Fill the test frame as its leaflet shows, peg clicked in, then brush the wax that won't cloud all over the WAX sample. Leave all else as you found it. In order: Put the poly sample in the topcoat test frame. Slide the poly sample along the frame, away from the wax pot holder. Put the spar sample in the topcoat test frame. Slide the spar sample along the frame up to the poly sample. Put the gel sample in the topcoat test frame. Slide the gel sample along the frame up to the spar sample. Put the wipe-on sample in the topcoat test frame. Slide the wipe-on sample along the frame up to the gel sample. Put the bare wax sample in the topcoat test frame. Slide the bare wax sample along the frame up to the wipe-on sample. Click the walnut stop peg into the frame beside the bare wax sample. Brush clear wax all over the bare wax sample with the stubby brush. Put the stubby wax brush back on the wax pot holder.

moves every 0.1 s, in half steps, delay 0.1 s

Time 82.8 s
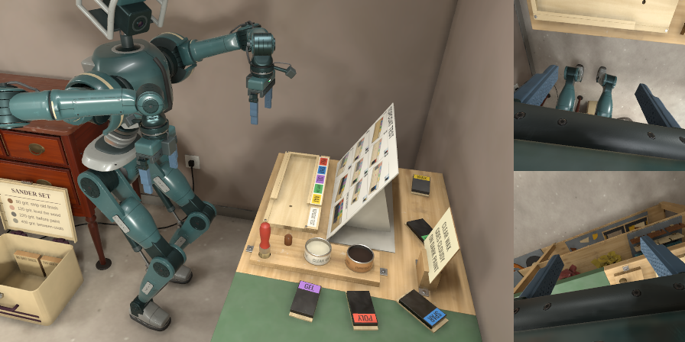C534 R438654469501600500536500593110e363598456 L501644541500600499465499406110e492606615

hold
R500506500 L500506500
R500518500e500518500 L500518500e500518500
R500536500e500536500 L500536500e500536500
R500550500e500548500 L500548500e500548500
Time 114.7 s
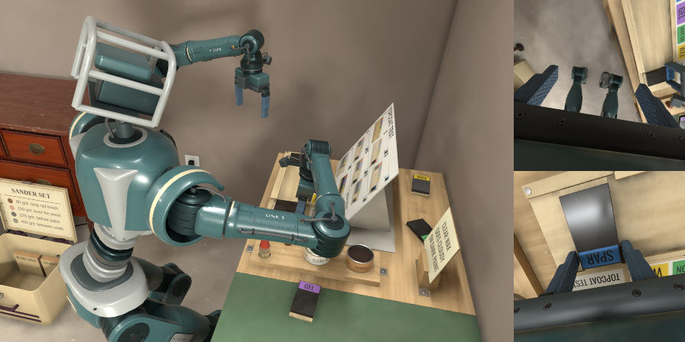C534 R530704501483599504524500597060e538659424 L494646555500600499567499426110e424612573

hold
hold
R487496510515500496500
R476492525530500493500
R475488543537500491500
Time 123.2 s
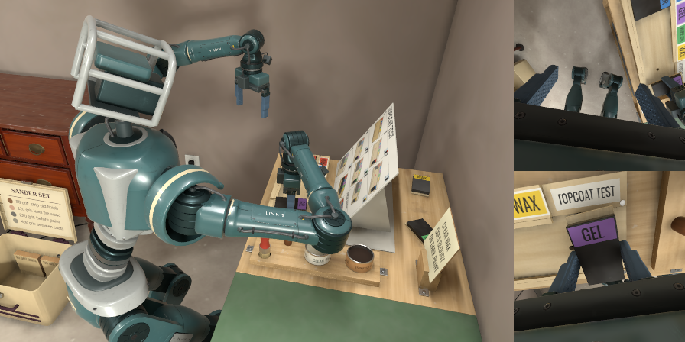C534 R523697499500600499481499402055e538656427 L494646555500600499567499426110e424612573

R498506519502510501500
R501502506
hold
hold
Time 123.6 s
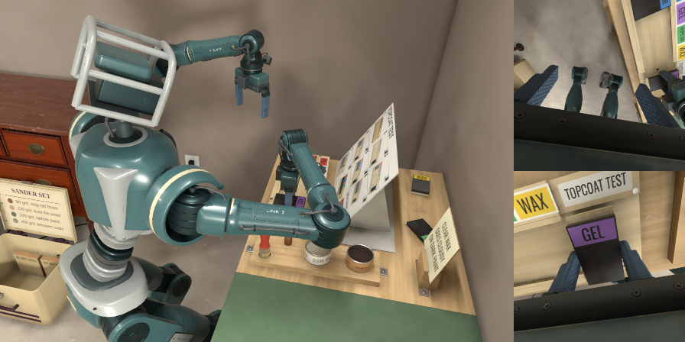C534 R523698501500600500477500403055e538656429 L494646555500600499567499426110e424612573

R499508502504500505500
R499518504506500509500
R502522504504500511500
R502520504503500510500
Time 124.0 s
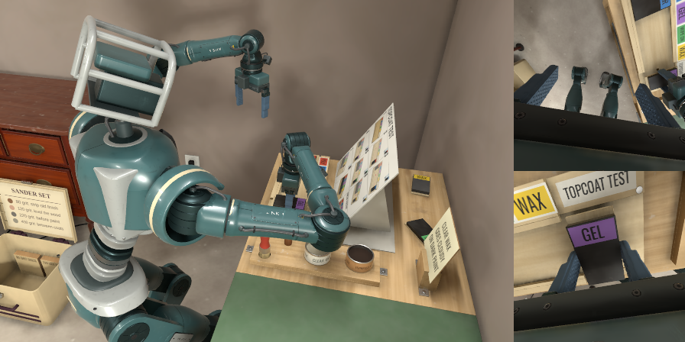C534 R523701502494600503477501403055e538658427 L494646555500600499567499426110e424612573

R500516503502500507500
R500512503
R502506501
R504502501
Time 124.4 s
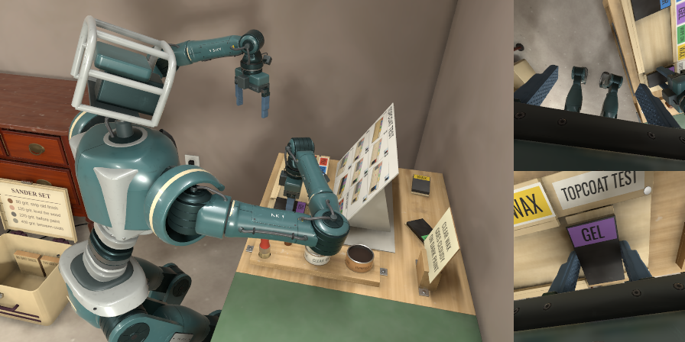C534 R524704503491600504477501403055e538660427 L494646555500600499567499426110e424612573

R506502499499500494500
R503504500499500492500
R503506500497500490500
R501506498497500490510
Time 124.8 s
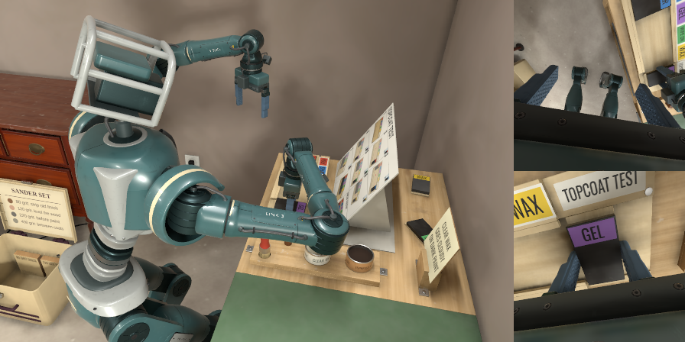C534 R524704503496600503477502403055e538660428 L494646555501600499567499426110e424612573

R501504498499500494505
hold
R498500499
hold
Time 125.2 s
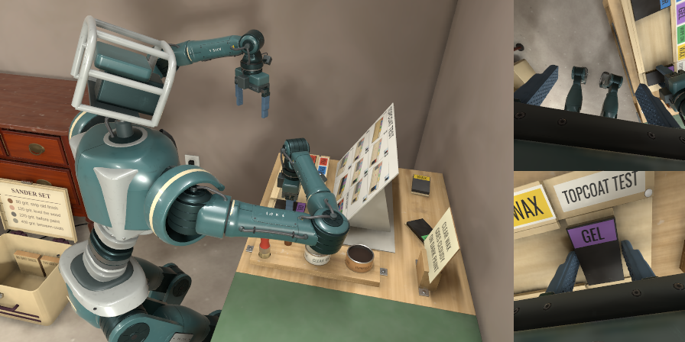C534 R524705502498600502477502403060e538660428 L494646555500600499567499426110e424612573

hold
hold
R501496508514500495500
R504492518529500492500
R508488536537500491500
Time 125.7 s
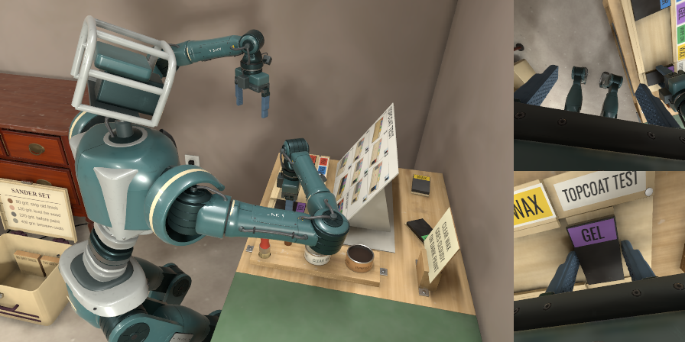C534 R524704504500600509477509403060e537660424 L494646555500600499567499426110e424612573

R513490555536500492500
R519494575521500496500
R522498587
R521498594
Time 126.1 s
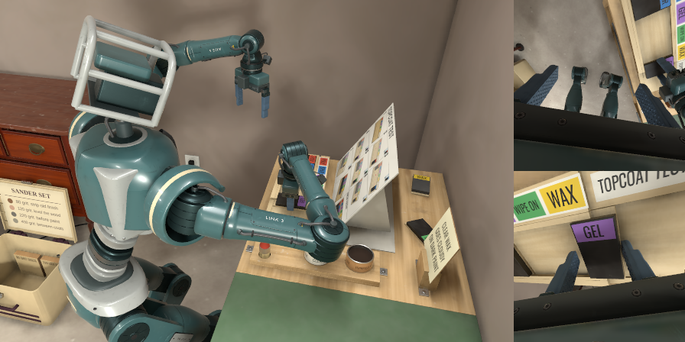C534 R527703516504596528478529407060e537662430 L494646555500600500567499426110e424612573

R521500591501500498500
R521500591
R521500589
R516500572
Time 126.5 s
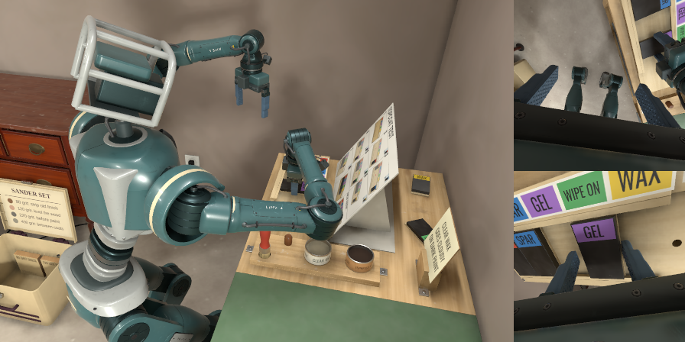C534 R532703536505596528478529407060e535662449 L494646555500600500567499426110e424612573

R511500548
R507498528
R504498515
R504500505
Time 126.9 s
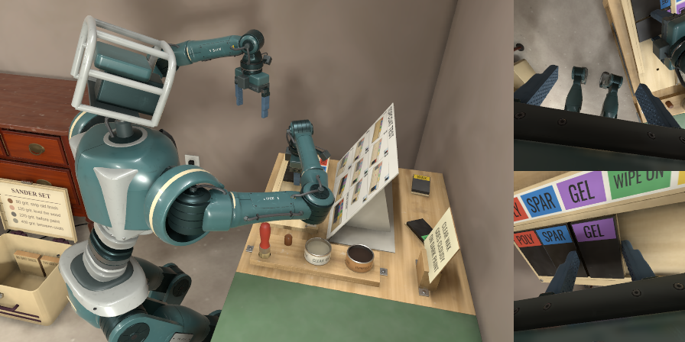C534 R534703545505596528478529407060e533661456 L494646555500600500567499426110e424612573

hold
hold
hold
R499484494
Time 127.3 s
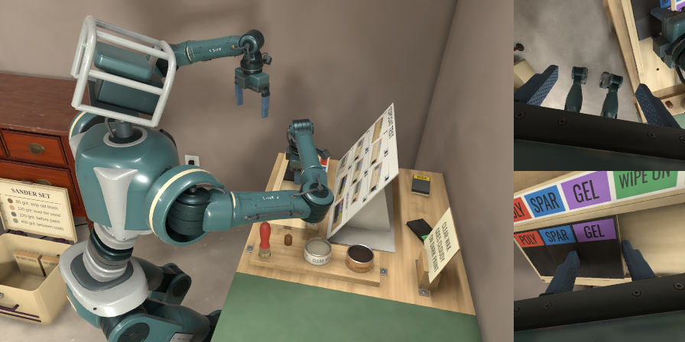C534 R534703546505596529478529407060e533661456 L494646555500600499567499426110e424612573

R501464488500498500540
R507444480500496497540
R515430474498492493540
R525418467497488490532
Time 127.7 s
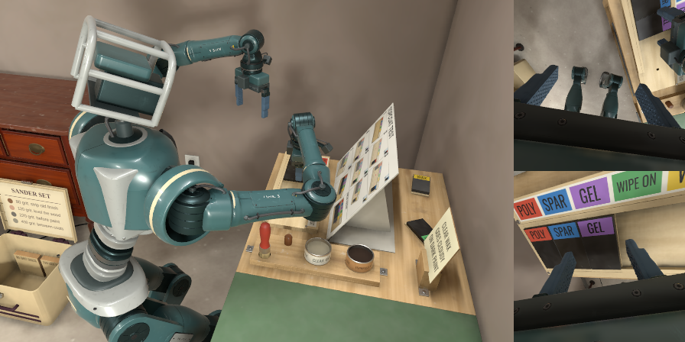C534 R535692542506596528481529406081e535656453 L494646555500600499567499426110e424612573

R535410461497484488500
R543406457496482485500
R548404456495480484500
R551406456496480482500
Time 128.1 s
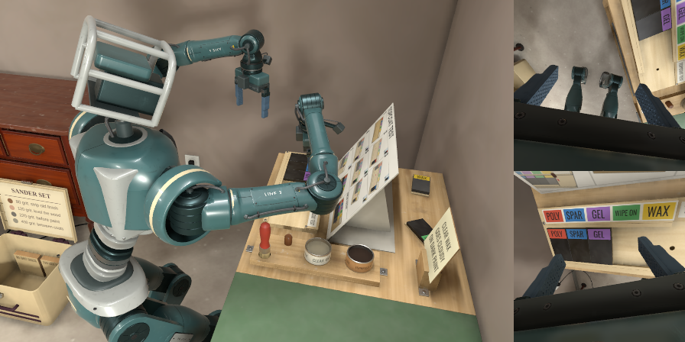C534 R544672533513595527497528404104e537646448 L494646555500600499567499426110e424612573

R557408455496480482500
R562412454496478482500
R567416455499478482500
R569420455500478480500
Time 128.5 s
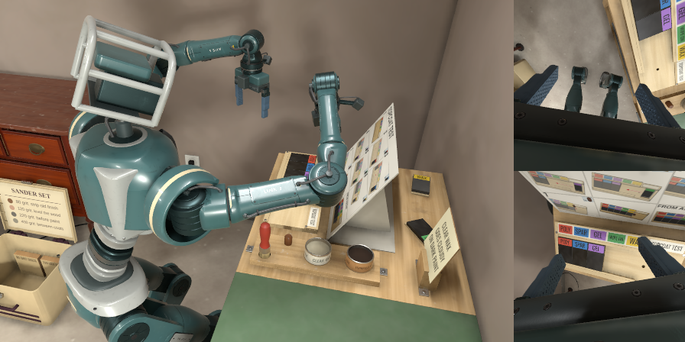C534 R557653524522593529516526405104e537637442 L494646555500600499567499426110e424612573

R572422454500478480500
R577428455500478480500
R579436455500478480500
R583448453502478481500
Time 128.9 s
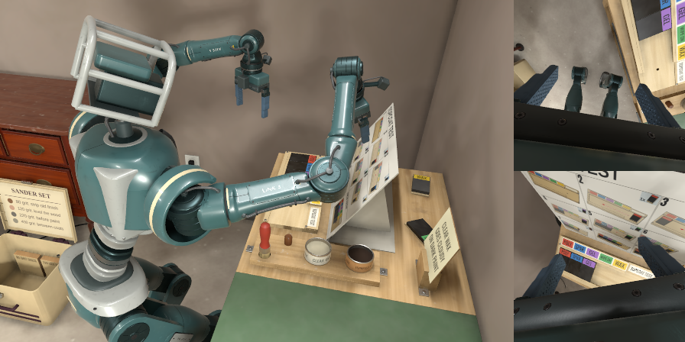C534 R573637514530589533535522409104e537630437 L494646555501600499567499426110e424612573

R586460453502478484500
R588472454502480484500
R586482453501482486500
R585492454501482488500
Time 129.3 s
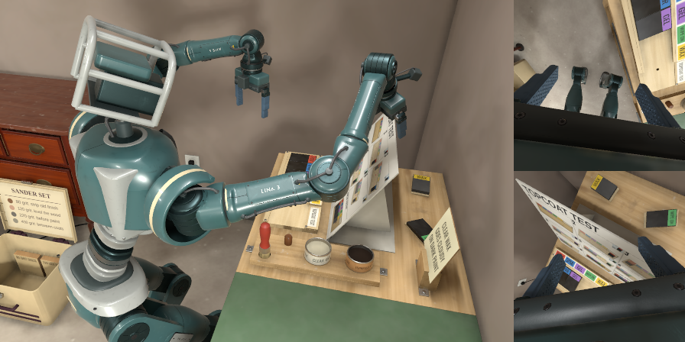C534 R592631504534585539550518415104e536627433 L494646555501600499567499426110e424612573

R583502457500484490500
R573510463500486490500
R559510469500490493500
R543506477501492496500
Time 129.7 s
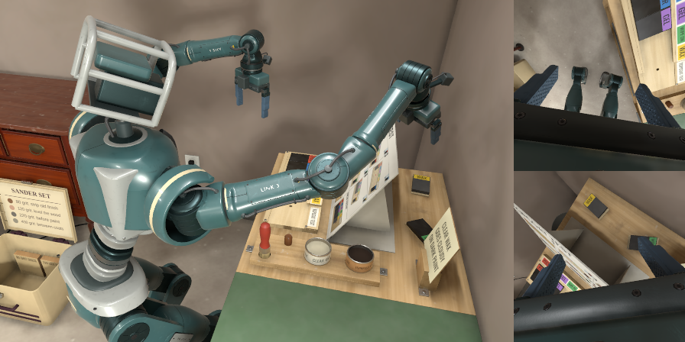C534 R608632495535583543559515421104e536626435 L494646555500600499567499426110e424612573

R527502488
R512502494
hold
hold
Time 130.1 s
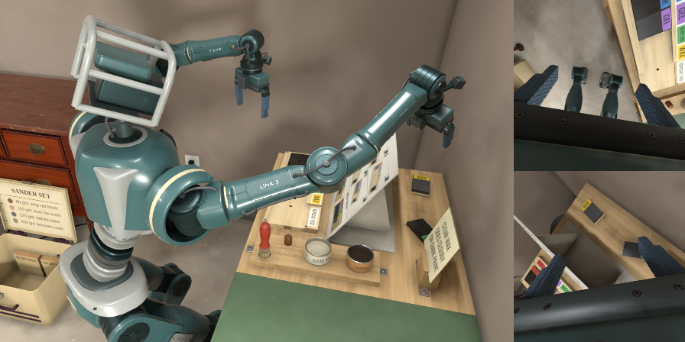C534 R611633493535583544561515422104e535625437 L494646555500600499567499426110e424612573

hold
hold
R501500496 B500500501
R502500491 B500500503
R502500484500502500500 B500500506
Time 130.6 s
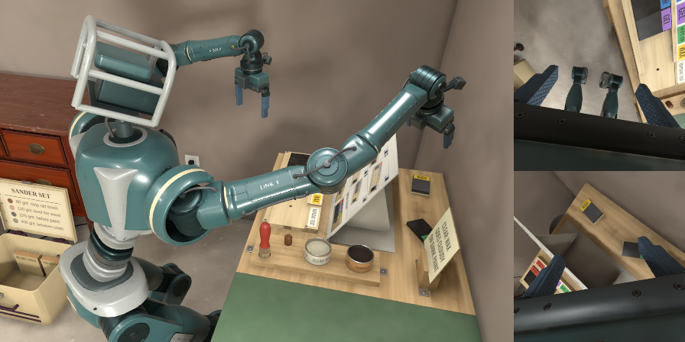C534 R611633493535583544561515422104e536625436 L494646555500600499567499426110e423612573

R501500478500504500500 B500500508
R503500472500504500500 B500500510
R504500465500504500500 B500500512
R506500459500506500500 B500500514
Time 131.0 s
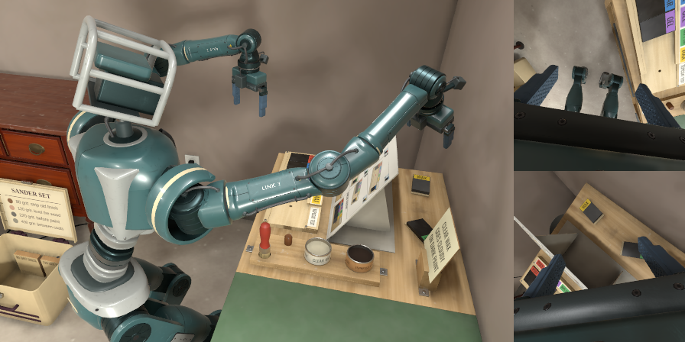C534 R611633493535583544561515422104e537626435 L491646557501600499569499428110e420612574

R505500454500508500500 B501500516
R505500451500508500500 B501500518
R507500448500506500500 B500500520
R506500442500508500500 B500500521
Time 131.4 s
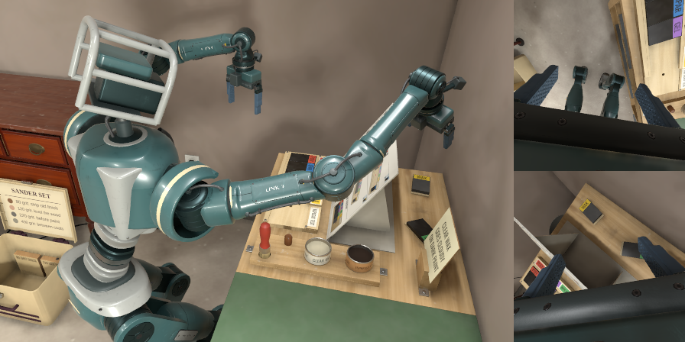C534 R611633493536583544561515422104e540628434 L487646561501600499573499432110e414612574

R504498438500508500500 B500500522
R507500438500510500500 B501500522
R508500436500510500500 B501500523
R508500433500510500500 B501500524
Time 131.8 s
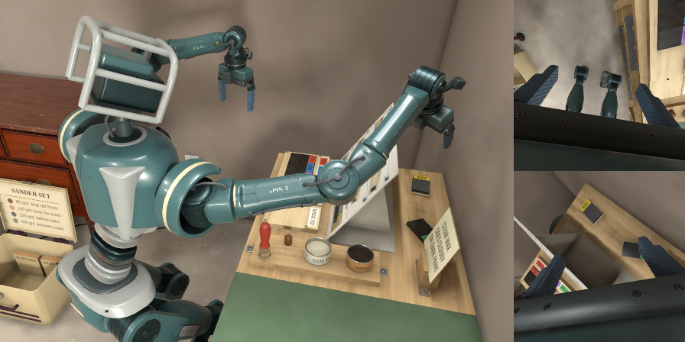C534 R611632493536583544561515422104e542630433 L480646566501600499577499437110e407612574

R506500432500510500500 B500500524
R506500432500508500500 B500500524
R507500435500508500500 B500500524
R507500438500510500500 B501500524
